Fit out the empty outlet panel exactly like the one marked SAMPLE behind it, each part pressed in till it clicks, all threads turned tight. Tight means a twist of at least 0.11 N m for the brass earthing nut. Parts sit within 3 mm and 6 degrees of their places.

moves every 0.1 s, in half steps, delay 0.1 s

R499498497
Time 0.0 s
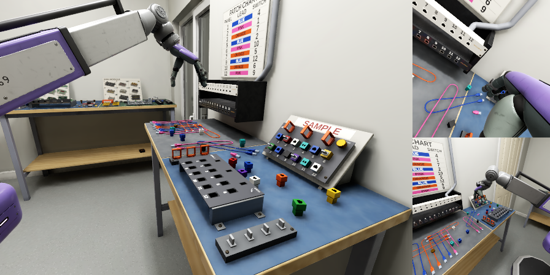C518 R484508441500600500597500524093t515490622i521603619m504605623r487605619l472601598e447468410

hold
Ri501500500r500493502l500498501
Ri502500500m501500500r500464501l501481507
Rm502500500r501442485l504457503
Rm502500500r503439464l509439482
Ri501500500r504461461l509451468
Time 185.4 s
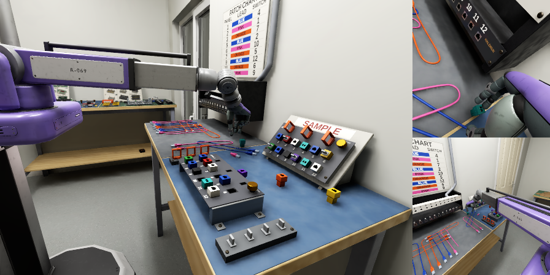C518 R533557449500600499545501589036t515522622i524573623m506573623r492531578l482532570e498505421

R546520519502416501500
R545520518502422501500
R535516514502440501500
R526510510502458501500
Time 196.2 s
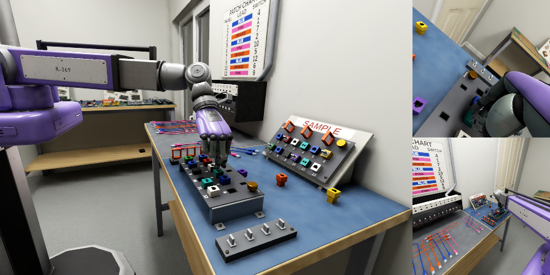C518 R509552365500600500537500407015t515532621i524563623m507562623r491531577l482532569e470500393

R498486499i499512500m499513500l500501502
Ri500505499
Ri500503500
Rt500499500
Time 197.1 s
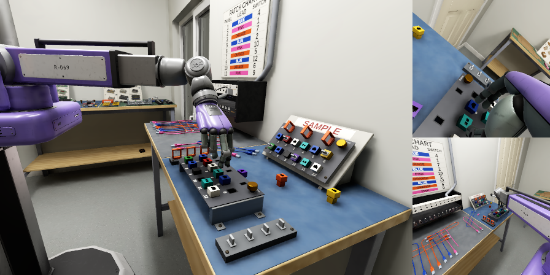C518 R509550362500600500537500407038t515521622i524574623m506574623r491532578l481533570e471499388

B497464500
B496458499
B496452499
B496447499
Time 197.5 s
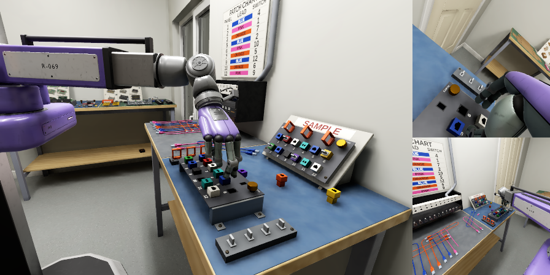C518 R512550346500600500537500407038t515521622i524574623m506574623r491532578l481533570e474499371

B496441500
B495437500
B494433499
B494430499
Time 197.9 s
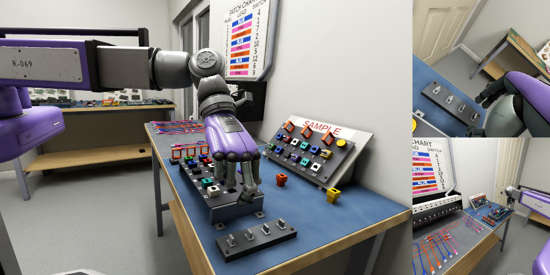C518 R516550321500600500537500407038t515521622i524574623m506574623r491532578l481533570e478499345

B495428499
B494424500
B494425499
B494423499
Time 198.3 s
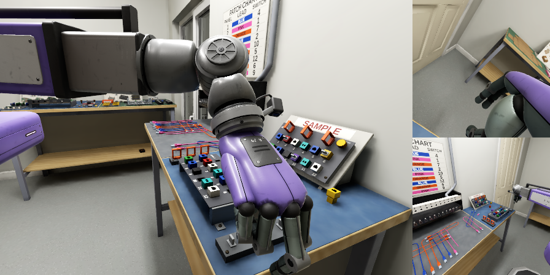C518 R521550291500600500537500407038t515521622i524574623m506574623r491532578l481533570e483499315

B494425499
B494426500
B494429500
B495431499
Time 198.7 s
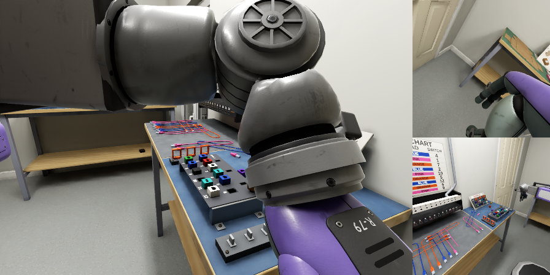C518 R525550259500600500537500407038t515521622i524574623m506574623r491532578l481533570e487499284

B495435499
B495438499
B495443500
B496449500
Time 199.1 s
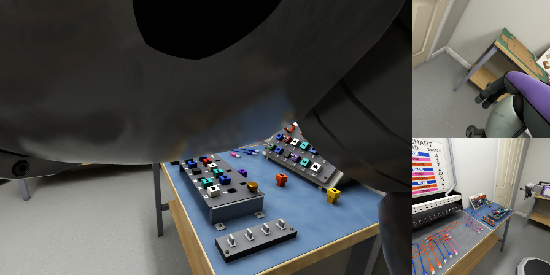C518 R529550232500600500536500407038t515521622i524574623m506574623r491532578l481533570e491499258

B497454500
B497461499
B497467499
B498475500
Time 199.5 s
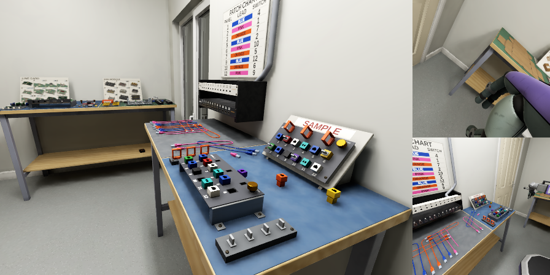C518 R532550214500600500536500407038t515521622i524574623m506574623r491532578l481533570e494499241

B499482500
B499490500
hold
hold
